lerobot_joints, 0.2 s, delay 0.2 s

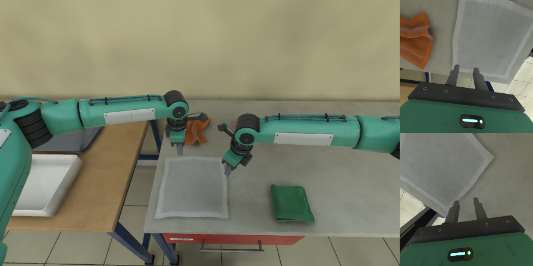R joints 81 39 -100 113 80 -73 27, 499 -117 915, -1 10 -99, 75 -66 -8, 35. L joints 83 27 -95 95 83 -82 -21, 583 75 938, -1 0 -100, -100 0 1, 35. Torso joints 692. Base. Head 0 46. Camera 137 0 1484, 69 0 -72, 0 -100 0
{"right_j1.pos": 81.3, "right_j2.pos": 38.8, "right_j3.pos": -99.6, "right_j4.pos": 113.0, "right_j5.pos": 79.5, "right_j6.pos": -73.2, "right_j7.pos": 27.3, "right_grip.pos": 32, "left_j1.pos": 82.6, "left_j2.pos": 26.6, "left_j3.pos": -95.5, "left_j4.pos": 95.2, "left_j5.pos": 83.1, "left_j6.pos": -82.0, "left_j7.pos": -20.7, "left_grip.pos": 32, "t1.pos": 692.0, "forward.pos": 0.0, "left.pos": 0.0, "turn_left.pos": 0.0, "pan.pos": -0.1, "tilt.pos": 45.8}

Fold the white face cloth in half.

{"right_j1.pos": 82.5, "right_j2.pos": 32.6, "right_j3.pos": -101.5, "right_j4.pos": 103.0, "right_j5.pos": 80.8, "right_j6.pos": -74.3, "right_j7.pos": 8.4, "right_grip.pos": 32, "left_j1.pos": 80.4, "left_j2.pos": 29.1, "left_j3.pos": -96.1, "left_j4.pos": 92.4, "left_j5.pos": 82.5, "left_j6.pos": -80.2, "left_j7.pos": -25.8, "left_grip.pos": 32, "t1.pos": 692.1, "forward.pos": -0.1, "left.pos": 0.0, "turn_left.pos": 0.0, "pan.pos": -0.1, "tilt.pos": 45.8}
